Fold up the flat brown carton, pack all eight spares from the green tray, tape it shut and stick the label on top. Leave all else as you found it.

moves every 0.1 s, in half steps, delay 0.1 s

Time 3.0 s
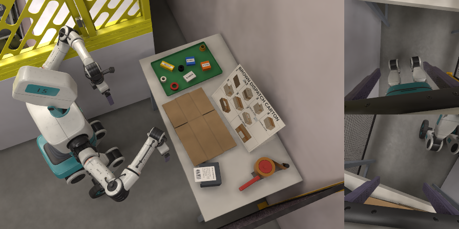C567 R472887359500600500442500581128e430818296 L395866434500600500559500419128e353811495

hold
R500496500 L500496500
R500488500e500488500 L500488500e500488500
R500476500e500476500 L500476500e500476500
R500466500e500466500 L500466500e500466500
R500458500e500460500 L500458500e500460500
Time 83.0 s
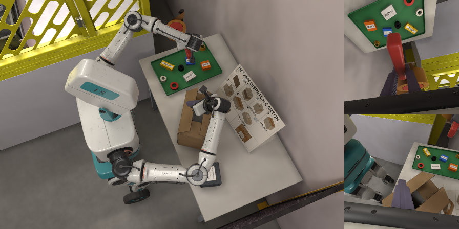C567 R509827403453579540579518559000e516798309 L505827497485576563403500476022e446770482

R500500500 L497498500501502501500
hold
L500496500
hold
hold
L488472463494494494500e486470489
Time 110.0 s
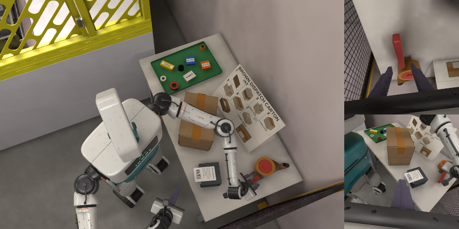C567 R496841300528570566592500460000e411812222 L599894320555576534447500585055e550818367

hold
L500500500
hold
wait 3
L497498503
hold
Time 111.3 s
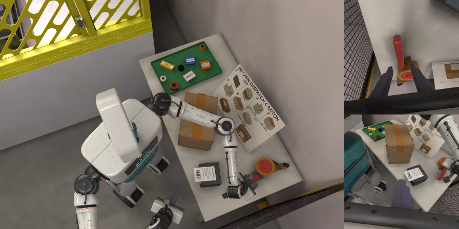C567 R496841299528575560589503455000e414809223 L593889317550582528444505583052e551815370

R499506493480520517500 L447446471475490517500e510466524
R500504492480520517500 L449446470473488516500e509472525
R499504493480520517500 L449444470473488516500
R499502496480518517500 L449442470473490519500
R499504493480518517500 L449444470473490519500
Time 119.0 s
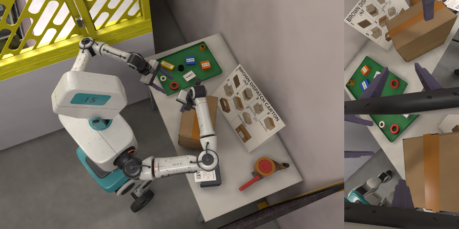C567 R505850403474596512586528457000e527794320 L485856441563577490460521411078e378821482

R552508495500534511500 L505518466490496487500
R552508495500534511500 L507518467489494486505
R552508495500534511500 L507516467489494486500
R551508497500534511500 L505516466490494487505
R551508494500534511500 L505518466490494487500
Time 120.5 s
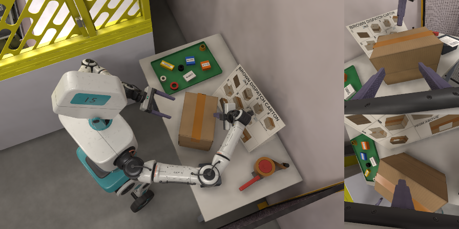C567 R549856399469585543498545411000e527802308 L490870413588545484481504402103e371853468

R549514498502532510500 L510520473491494489500
R535540498501524507500 L518526479494496492500
R518568498499514504500 L524532484
R503588500499506501500 L528534488499498499500
R494592500 L525532491499498499500
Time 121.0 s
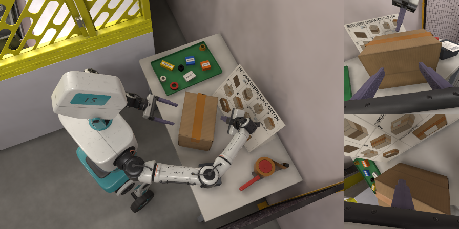C567 R557870399472583549478544413000e528809308 L495878407591538485484500401103e372863459

R494558500 L514520494499500499500
hold
hold
L500500500
R501502499
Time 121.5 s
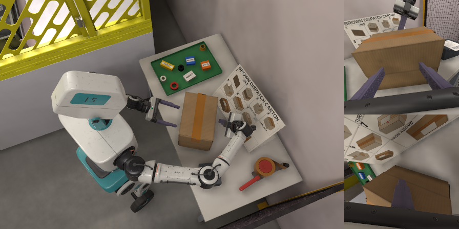C567 R556878399473583549478544413000e527812308 L497880406591538485484500401103e373864457

hold
L501498501
hold
hold
hold
R487498502 L511500497
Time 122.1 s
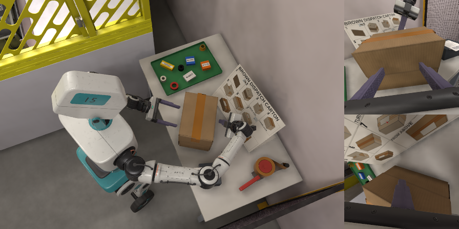C567 R556878398473583549478544413000e527812308 L497880406591538485484500401103e373864457

R477498503 L521500496
R475500503 L525498494
R476496505 L524496495
R486474503e500482492 L514474497e524490507
R487452504 L507450499503500497500e523482514
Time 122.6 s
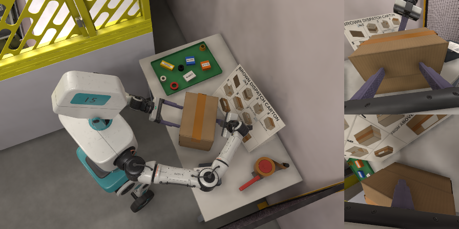C567 R552877399474583549477544413000e527809304 L502880405591538485484500401103e379864457

R484452504 L507448501514500491500
R486464503 L507460501527500487500
R486472503 L509466503534502485500
R487472504 L509468503534502485500
R486474506 L507470504532504484500
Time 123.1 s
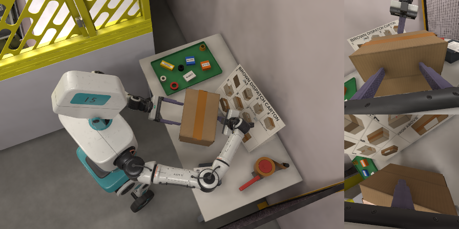C567 R552866399475584549477544413000e527805304 L502868406594533492485521404103e382862457

R486478506 L506474503532504484500
L507484501535504484500
R487496504 L507492501534506485500
L507496501534506485500e500494508
L506496503535506487500
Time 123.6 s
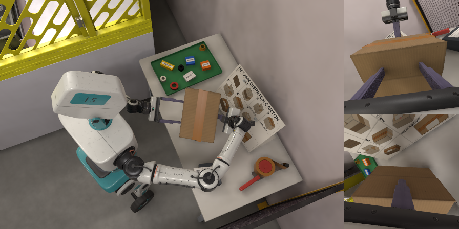C567 R552862399475584549478544413000e527804304 L502864407598521498487553416103e381862458

L507496504534506488500
R486498503 L507496504534508488500
L506496503534508488500
R486500506 L507496501535508490500
L507496499535508490500
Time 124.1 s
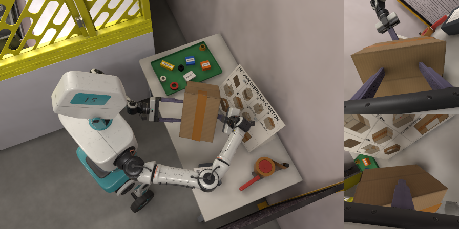C567 R551862399475584549478544413000e527804304 L502863408599510497490578438103e379861460

R486500506501498504500 L506494497535508490500
L506494497535508490500
L507494496534510491500
L507496496535508493500
L507496496535508493500
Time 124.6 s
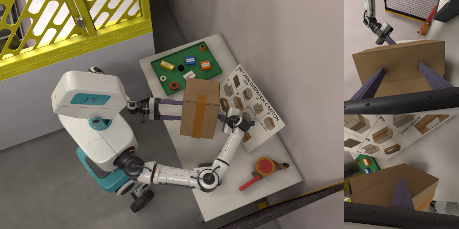C567 R551862399475583549477544413000e527805303 L502862407600502491495594468103e378858462

L506498494535510493500e513478518
R484498504 L504498493537510494500
L504498493537510494500
R485498507 L504500493535512495500
L504500493535512495500
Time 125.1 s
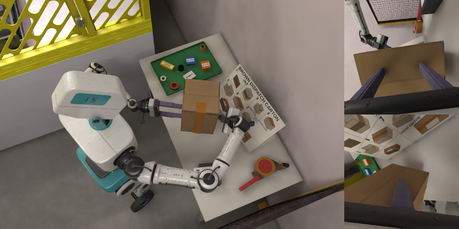C567 R551862399475583549477544413000e527805303 L502862406599500484501600501103e379853467

L504502490537512497500
L506504491535514498500
L504504493535514498500
R483498506 L504506496537512500500
L504506496535512501500
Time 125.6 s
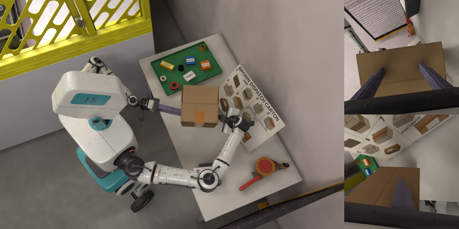C567 R551862399475583549477544413000e527805303 L501862405597502474506595531103e381847471

L504506499535510501500
L506504503538510501500
R486500506 L506504506537510502500
L507502507537508502500e536430518
R484500504 L506502506537508502500
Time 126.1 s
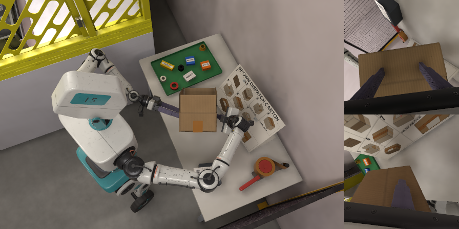C567 R551862400475583549477545413000e527805303 L500864404593514466511577563103e387830478

L506504506538508504500
R486512503 L509514506538508504500
R487524504499500504500 L509526508538506504500
R484536504 L507536507537504505500
R484544504 L507542507537504505500
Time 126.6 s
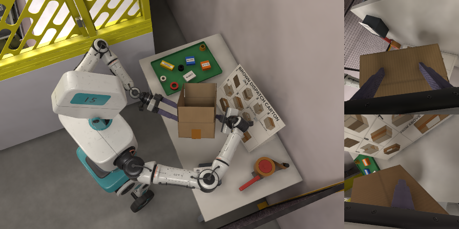C567 R550866400476584549476544413000e527806303 L500868405590529467515551585103e396815479

R486548503501496504500 L509546508538504504500
R486548503 L509546508538502504500
R486548503 L507546507537500505500
R486548503 L509544508537500505500
R486548503 L509544508538500504500e546498473
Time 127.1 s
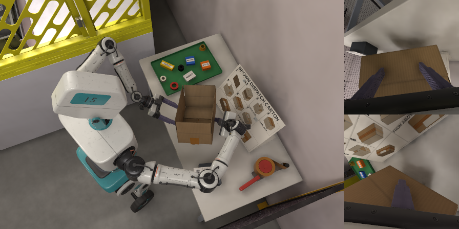C567 R550878400475583550477545414000e527811304 L499881406587544476517520597103e409807473

R486552503 L509548508535500504500e529524481
R486570503e499524516 L509566506523500503500e507566490
R487584504 L509578503508498500500e496586490
R484568504 L507564501
R489542503 L504538501
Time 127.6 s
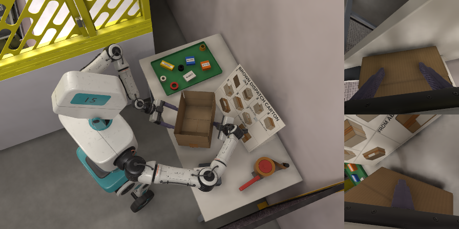C567 R550896400475583549477544414000e526818308 L500898407585550485518500598103e411821470

R508516500500498503500 L480522506e472532509
R530502495 L463504509e456524519
R530494495 L470496505
L489498500
hold
